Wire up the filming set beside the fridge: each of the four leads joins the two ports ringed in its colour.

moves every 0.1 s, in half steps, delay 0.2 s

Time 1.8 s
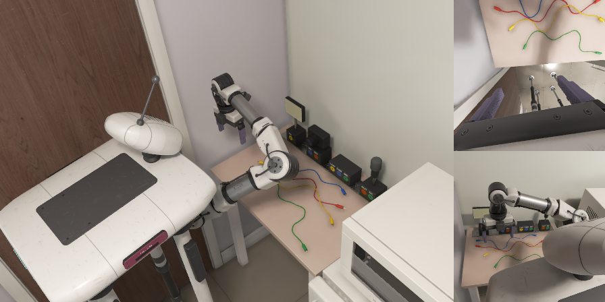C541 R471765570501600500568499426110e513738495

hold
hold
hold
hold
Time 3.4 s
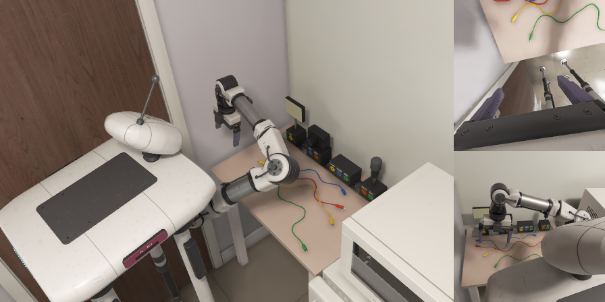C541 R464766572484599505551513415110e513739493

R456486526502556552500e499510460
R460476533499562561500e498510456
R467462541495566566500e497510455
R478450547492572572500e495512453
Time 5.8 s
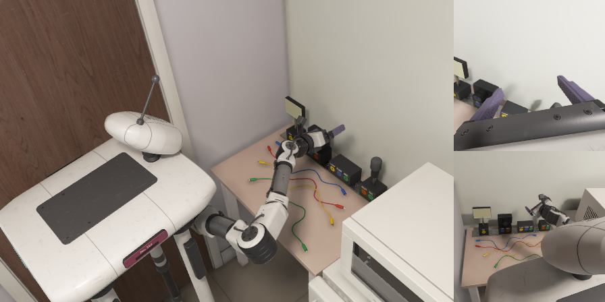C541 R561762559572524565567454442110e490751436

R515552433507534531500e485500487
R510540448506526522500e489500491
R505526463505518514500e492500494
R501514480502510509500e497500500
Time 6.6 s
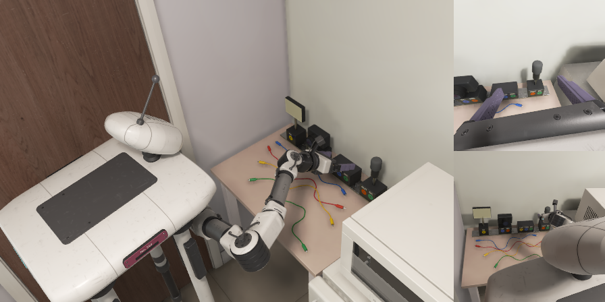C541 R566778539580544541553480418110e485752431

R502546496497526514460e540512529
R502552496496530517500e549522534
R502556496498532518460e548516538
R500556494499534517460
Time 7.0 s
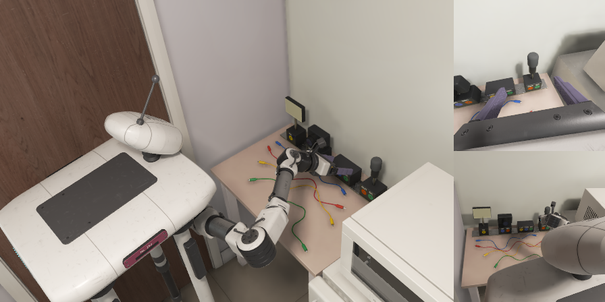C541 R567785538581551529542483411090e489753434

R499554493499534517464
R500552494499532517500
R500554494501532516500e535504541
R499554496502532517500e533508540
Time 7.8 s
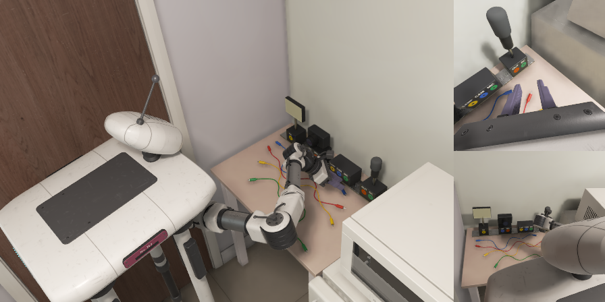C541 R567808536570571493500490400032e506758451

R497554497508532515500
R499554499508532515500e520518531
R499552499509532513500e516514526
R497552500511532515500e516526523
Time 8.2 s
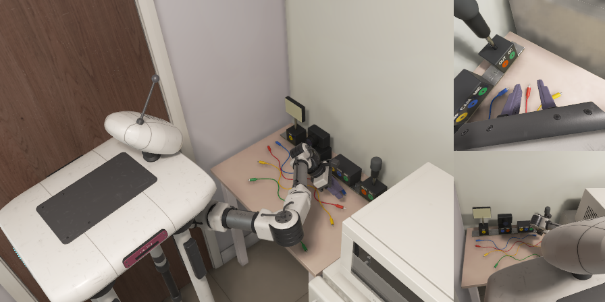C541 R567820535558580482477495403032e511764457

R497554500512532513500e515536519
R501550501511530512500
R501538501508522509500
R501522501507514505500
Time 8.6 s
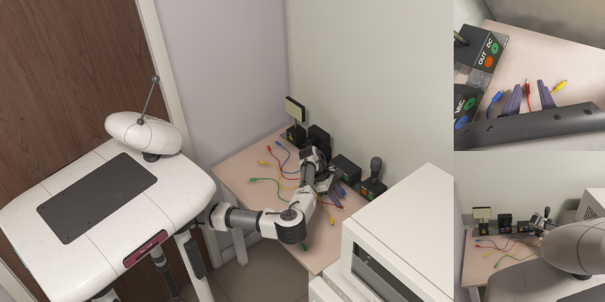C541 R567831535544587476455498411032e515769462

R500510500
hold
hold
hold
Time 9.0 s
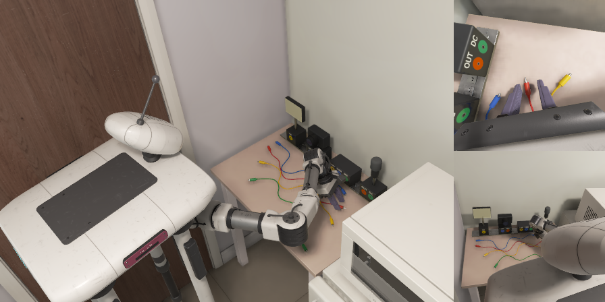C541 R567836535539589476447500415032e516774464

R500512508
R499524514
R501526513
R501520507500502500468
R500512503
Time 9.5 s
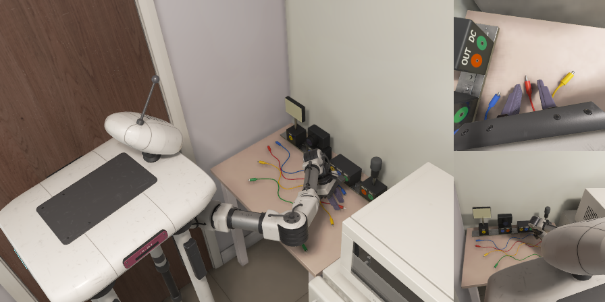C541 R567838537539589476447500415032e517776465

R500508500
R499508499
hold
hold
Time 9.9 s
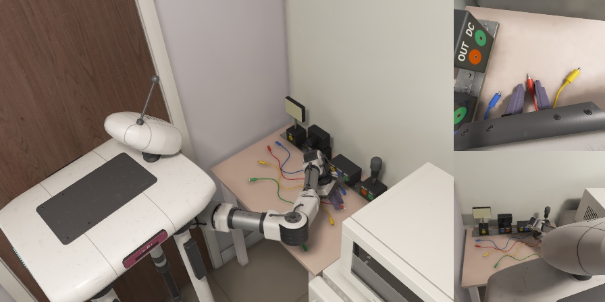C541 R567840539540589476447501415016e517777466

hold
R500498494497494503500
R505488493497486503500
R507480496500476503500e491482481
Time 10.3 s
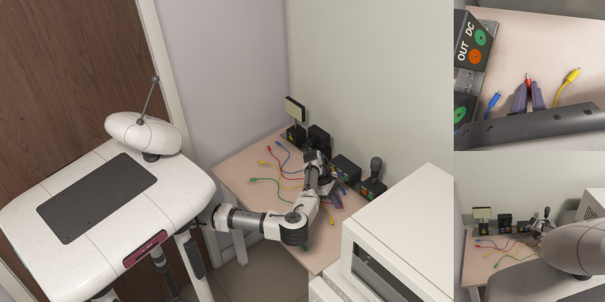C541 R567840538539589476447501415011e517777466

R507478499501468501500e487480474
R507478499500464500500e485484468
R508482500500464500500e486488472
R510482499501464501500e484490471
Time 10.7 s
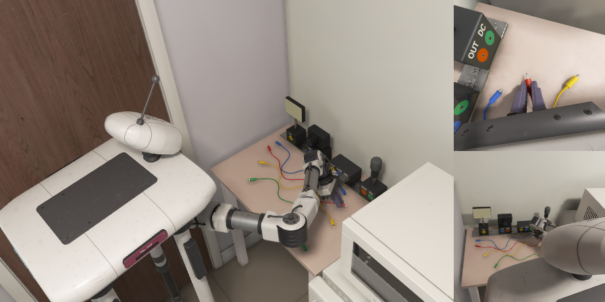C541 R568837537542589482461499408010e515774462

R509482498501464501500e483492469
R510484496500464500500e483496469
R513486496500464500500e483500469
R514492495501464501500e484502474
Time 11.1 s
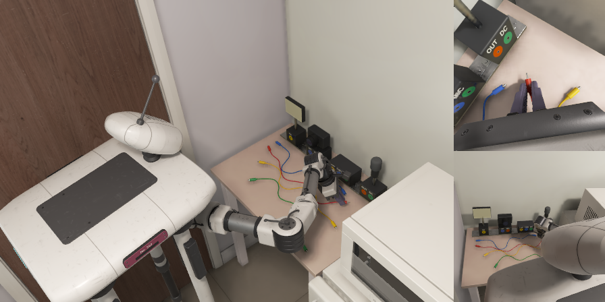C541 R570833537545589494487500401010e512772456

R516496494501464501500e483502472
R517500495500464500500
R518502499500464500500
R520502504501464501500
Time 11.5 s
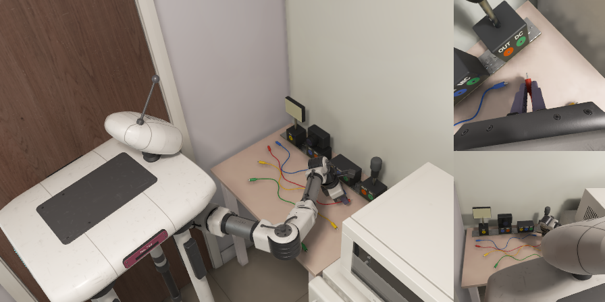C541 R573831536545589506514500401010e509772450

R518504508501464501500
R518504511500464500500
R515504513500466500500e503508503
R511504512500476500500
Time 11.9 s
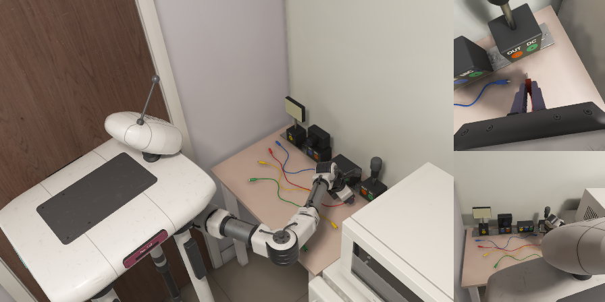C541 R577831537541589518539500408010e507775448

R510502508500486500500
hold
R501500501500498500500
hold
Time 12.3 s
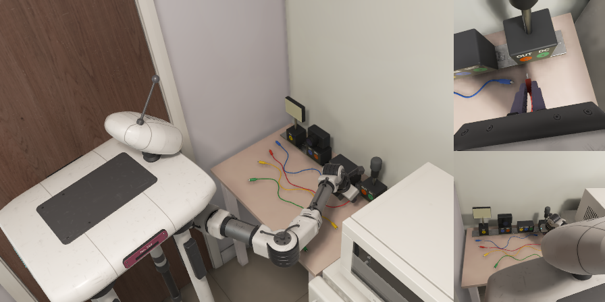C541 R580832539538589525556500417010e508777448

hold
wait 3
R510496502501500499500
R520492504503500497500
R522492507
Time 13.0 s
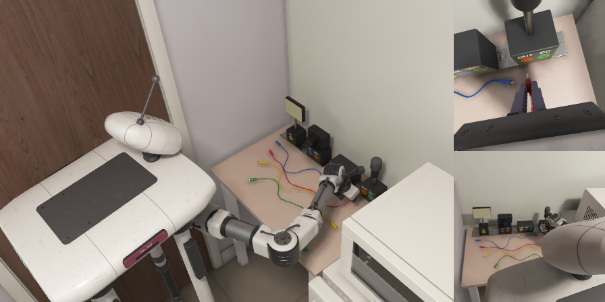C541 R580832539538589525556500417010e508777448

R518494508
R514498506
R510500505
R508500506
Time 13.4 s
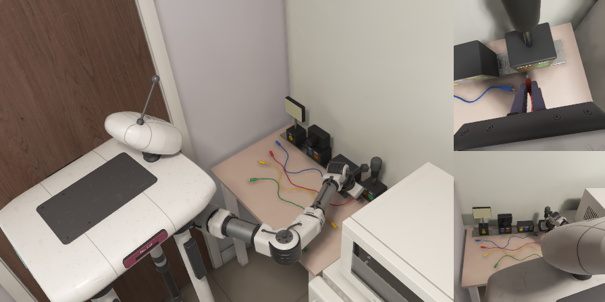C541 R584830541538588527556500417010e509778450

R508500506
R508500506
R511500506
R512500508500500497500
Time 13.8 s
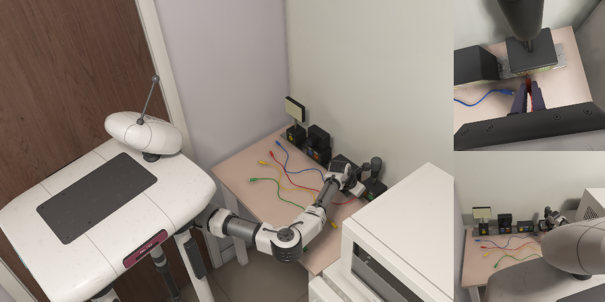C541 R586830542539588527556500417010e510778452

R512500508
R512500508502500496500e505496509
R514500509
hold
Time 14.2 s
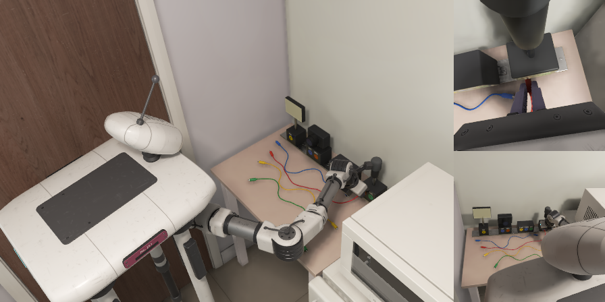C541 R588830543539588526556500417010e511778454

hold
R506500503501500499500
R501500501500500500500
R499500499
R499500499500500500500
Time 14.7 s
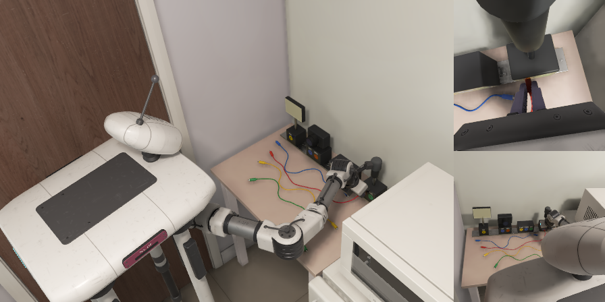C541 R588830543539588526556500417010e512778455

hold
hold
R500500500499500501511
hold
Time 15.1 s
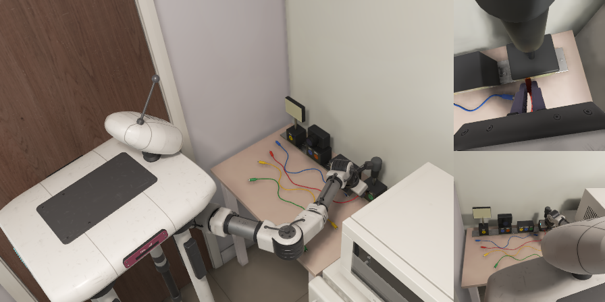C541 R588830543539588526556500417010e512778454

hold
R500498500
R499488499
R496480498500502500500
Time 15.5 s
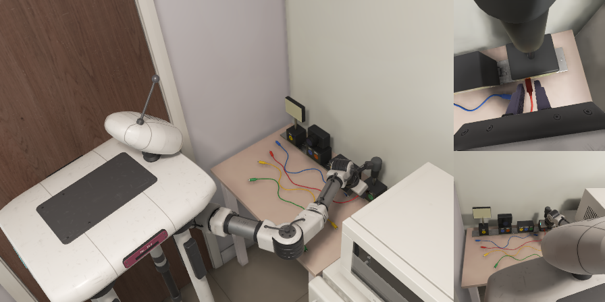C541 R588830543539589526556500417021e512778455

R494478497501510501500
R493484495501520501500
R494488497503528503500e500482503
R493488501504534504500e502478509
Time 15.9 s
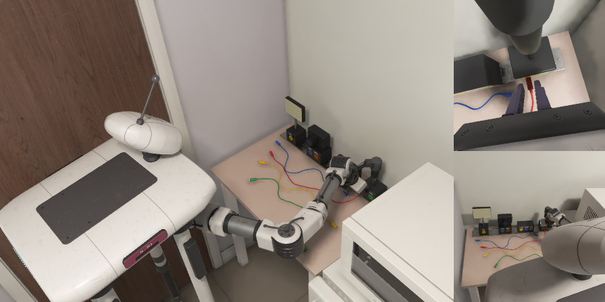C541 R587826543539589525552501415021e512776454

R490490507504538504500
R490496509504538504500
R492498510504538502500
R491498511504538502500
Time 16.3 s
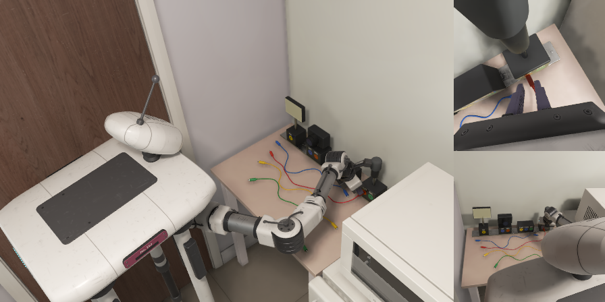C541 R585824543542589517529505404021e512772456

R491500511506538503500e509488522
R491502511506538503500
R492502512506538503500
R492504512504538502500
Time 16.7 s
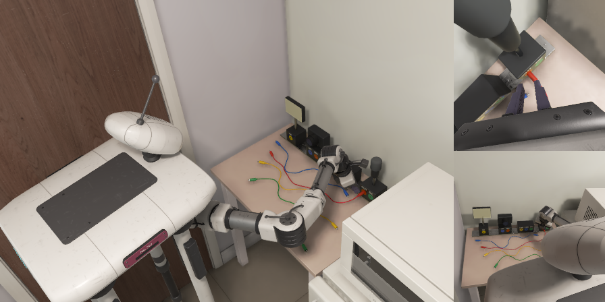C541 R584824545543590508501509400021e514771461

R492504512506538500500
R491506511506538500500e510498526
R491506511507538499500e509496524
R492508510507538499500
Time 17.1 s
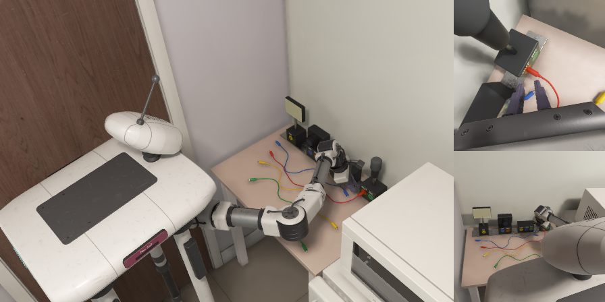C541 R582825548543590500473513405021e517771466

R492508510507538499500
R492510510506538500500
R492512510504538499500
R492512510506538497500e509504527
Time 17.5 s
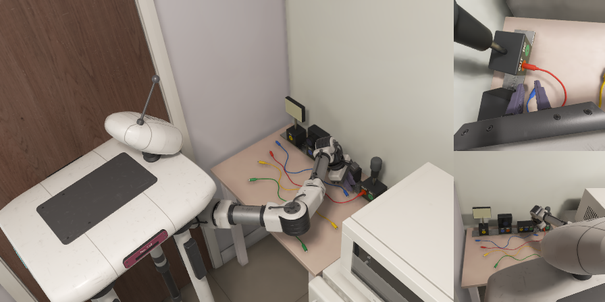C541 R580827550542591493447518417021e518771471

R492512510506536497500e506504522
R494512505506536497500e506504522
R494514505504538496500
R494514505506538495500
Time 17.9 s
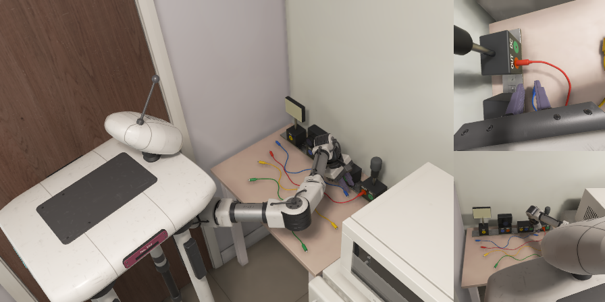C541 R579830552539591485427521435021e520772476

R495514507506538495500
R496514504504536496500
R496512504503528497500
R497508503503518497500
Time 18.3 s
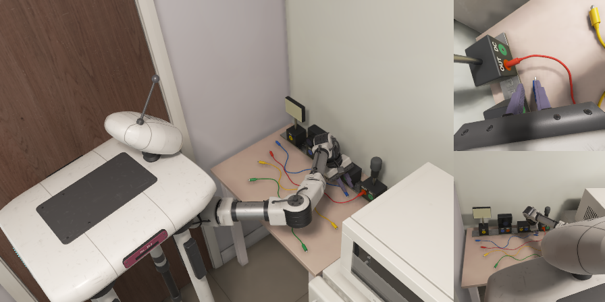C541 R578833553537590478412526459021e522775481

R499504501501508499500
Re500492503
hold
hold
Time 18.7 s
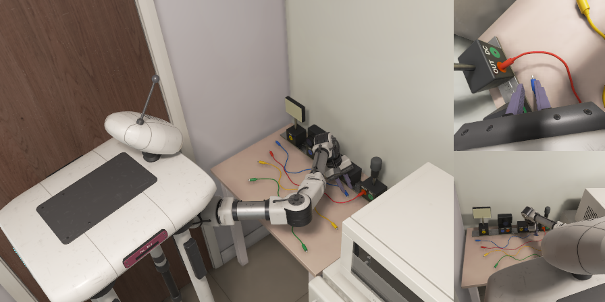C541 R577834554535590476409527470021e522777484

R499510499500500500500
R497522497
R496528496
R497522497
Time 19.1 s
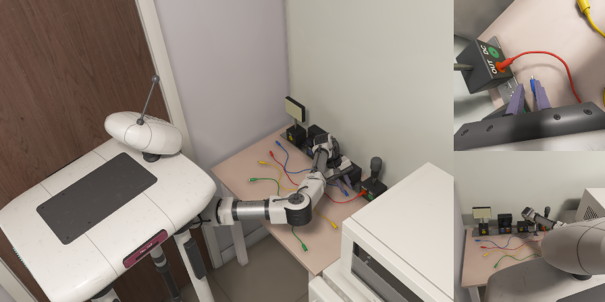C541 R577836553535590475409527470021e522776484

R499516499
R500510500
R500510500500500500479
hold
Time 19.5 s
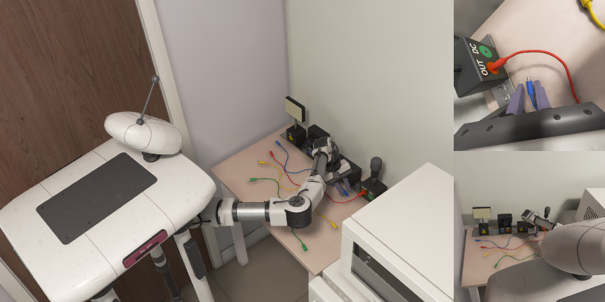C541 R576839553535590476409528470021e522779483

hold
hold
R503508500
hold
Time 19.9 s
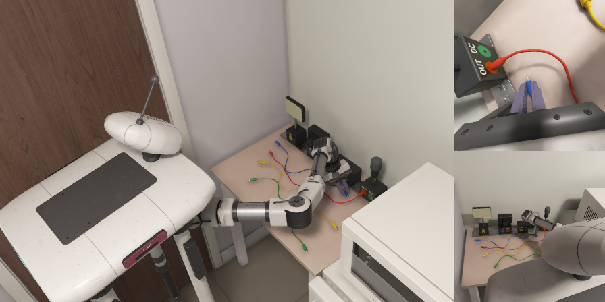C541 R576839553535590475409527470010e522779484

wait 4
R501500501500494500500
R497490503500486503500
R496484504498476504500
R496480504497468506500
R494482505497464506500e494480478
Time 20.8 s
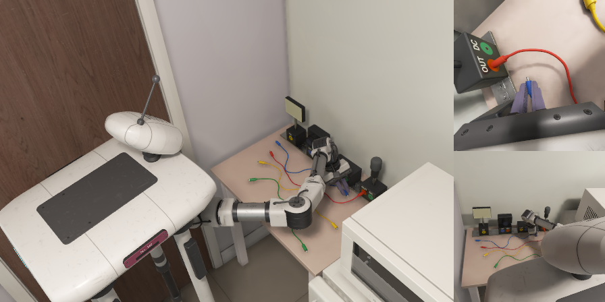C541 R576838554536591478411527464010e522779483

R493482507498464507500
R493484507498464507500
R491484508497464506500
R490486507497464503500
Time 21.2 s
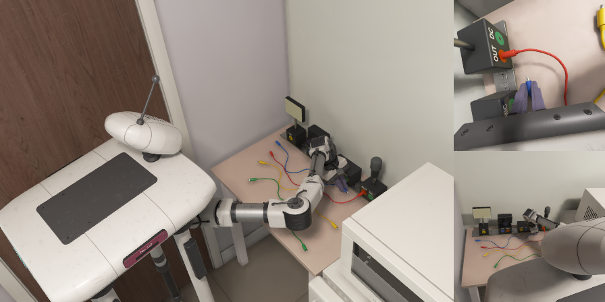C541 R574834555537592487424522438010e521775478

R490486507496464504500e494488481
R488488508497464506500e495488486
R485490508497464506500e495490486
R485492508496464504500
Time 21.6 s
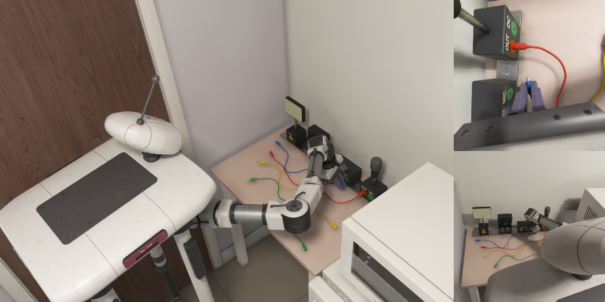C541 R572831556538592493441518422010e520774475

R484492509496462504500
R483494510494462503500
R483496508496464501500
R483498508496464501500e495492488
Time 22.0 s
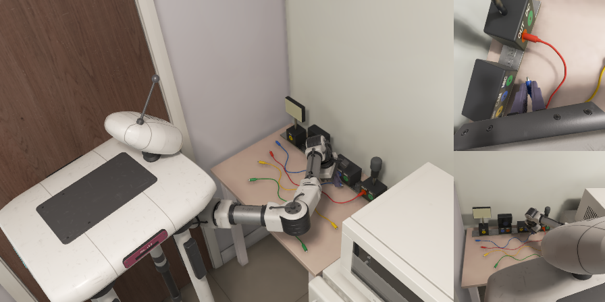C541 R569829558537593500464514408010e519772472

R481498509494464503500
R483500510494464503500
R483500510496464501500
R481502509496464501500
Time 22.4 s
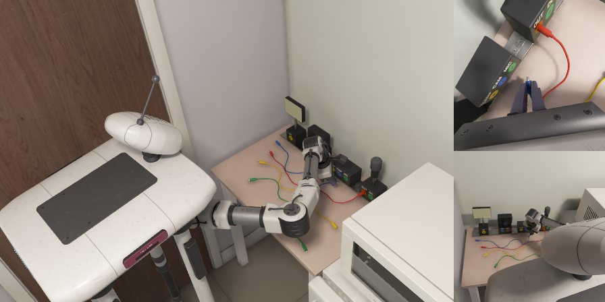C541 R565829560535593506490510401010e518771470

R483500510496464501500
R484500512494464500500e497494494
R485502513494464500500
R489502515494464500500
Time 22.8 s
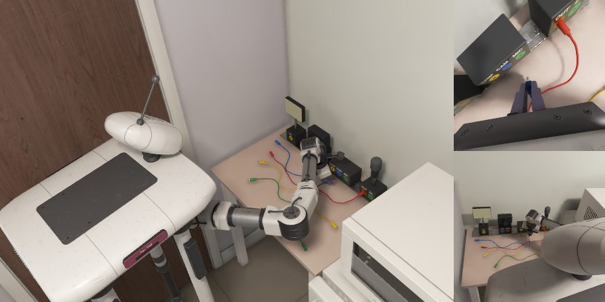C541 R561829562533594512517507402010e517772468

R493504520496464498500
R503504519496464498500
R509504516496466498500
R511502512497474500500
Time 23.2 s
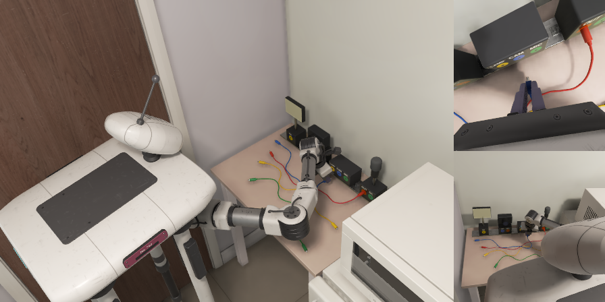C541 R559829566530594517542502409010e518772468

R508502506499486499500e501496504
R506500503499494499500
hold
R500500500
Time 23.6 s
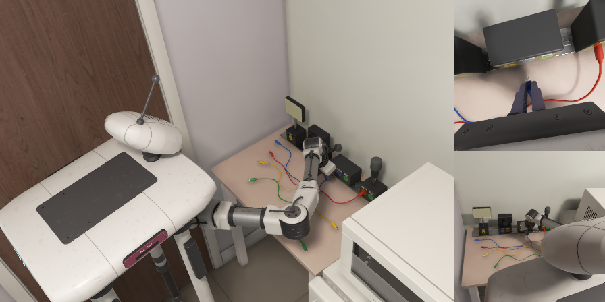C541 R561830568528594519556500417010e518773469

hold
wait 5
R514500503503500497500
R527500506503500494500
R529500508
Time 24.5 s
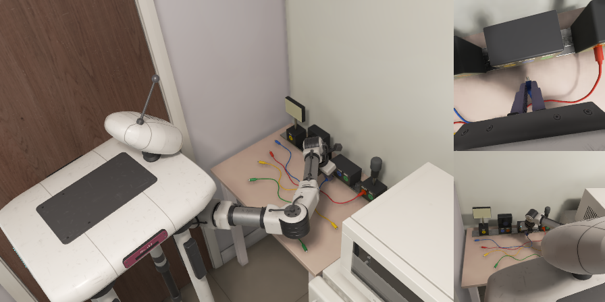C541 R561830568528594519557500418010e518773470

R524500508501502499500
R515500508
R511500506501500499500
R508500506
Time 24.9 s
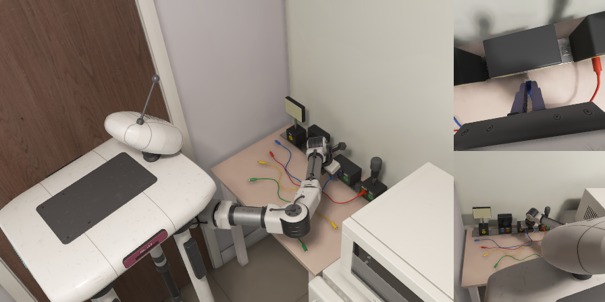C541 R567830569530593521556500417010e519774471

R508500506
R510500508
R512500508
R514500509500500497500
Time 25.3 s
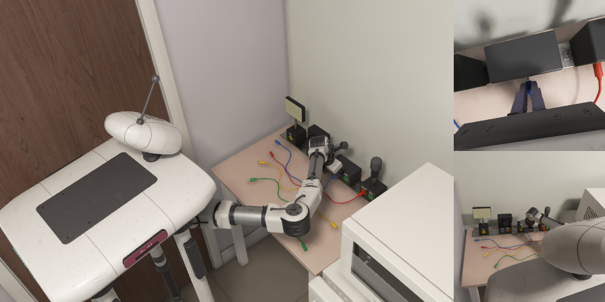C541 R569830571531593521556500417010e519775473

R515500511502500496500
hold
hold
R506500503501500499500
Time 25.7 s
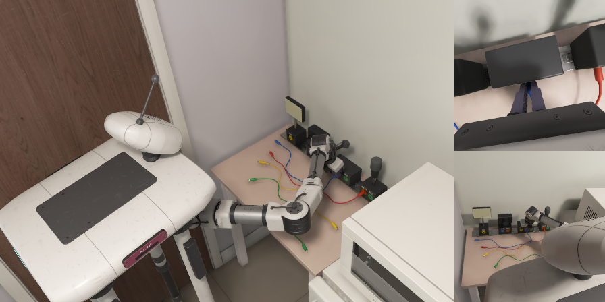C541 R570830572531593521556500417010e520775475

R501500501
R500500500e497492494
R499500499
R499500499500500500500
